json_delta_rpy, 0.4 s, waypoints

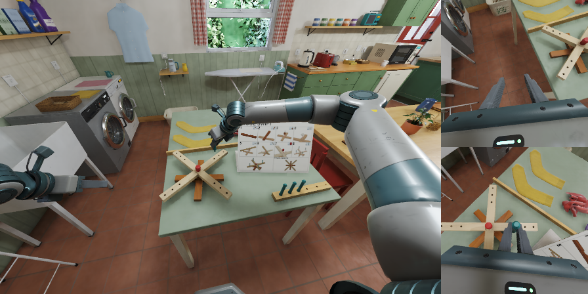R 708 -84 217, 46 26 -85, 50 -87 0, 12. L 543 392 220, 58 -9 -81, -14 -99 1, 56. Base. Head -10 40. Camera 139 -13 681, 75 -13 -65, -17 -98 0

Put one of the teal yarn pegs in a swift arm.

{"right": {"position": {"x": 71.4, "y": 151.7, "z": -52.5}, "rotation": {"roll": 0.4, "pitch": -0.4, "yaw": 4.2}, "grip": 0.00}, "left": {"position": {"x": 0.2, "y": 0.2, "z": 0.2}}, "head": {"pan": -0.1, "tilt": -0.1}}
